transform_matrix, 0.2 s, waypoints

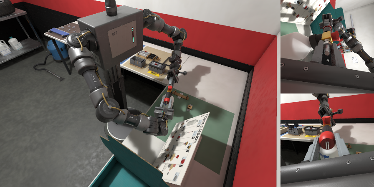R 501 5 221, -43 90 2, 90 42 15, 36. L 436 144 226, 43 -90 -4, -43 -24 87, 20. Base. Camera 775 -519 907, -48 49 -73, 72 69 -1
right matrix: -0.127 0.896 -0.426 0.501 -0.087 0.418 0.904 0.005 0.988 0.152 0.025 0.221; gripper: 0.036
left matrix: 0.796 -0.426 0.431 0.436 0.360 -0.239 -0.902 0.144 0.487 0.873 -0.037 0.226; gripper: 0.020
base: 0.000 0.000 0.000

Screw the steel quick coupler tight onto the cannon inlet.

right matrix: -0.119 0.897 -0.425 0.501 -0.075 0.419 0.905 0.005 0.990 0.139 0.018 0.221; gripper: 0.027
left matrix: 0.123 -0.896 0.427 0.436 0.016 -0.428 -0.904 0.144 0.992 0.119 -0.038 0.226; gripper: 0.015
base: 0.000 0.000 -0.001
